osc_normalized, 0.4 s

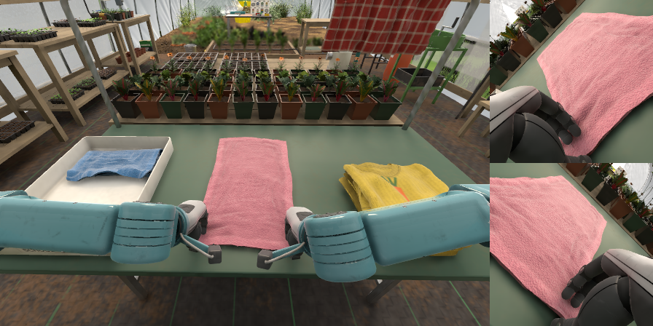R 438 -104 22, -1 0 -100, 100 -7 -1, 26, tips 15 26 124, 21 67 125, 4 67 125. L 455 104 23, 0 0 -100, -100 7 0, 26, tips 15 -26 124, 21 -67 125, 4 -67 125. Base. Head 0 40. Camera 205 0 452, 77 0 -64, 0 -100 0

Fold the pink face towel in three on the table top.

[0.002, 0.000, -0.016, 0.000, 0.000, 0.000, 0.46, 0.000, 0.000, 0.000, 0.000, 0.000, 0.000, 0.000, 0.000, 0.000, 0.000, 0.000, -0.026, 0.000, 0.000, 0.000, 0.46, 0.000, 0.000, 0.000, 0.000, 0.000, 0.000, 0.000, 0.000, 0.000, 0.000, 0.000, 0.000, 0.000, 0.000]
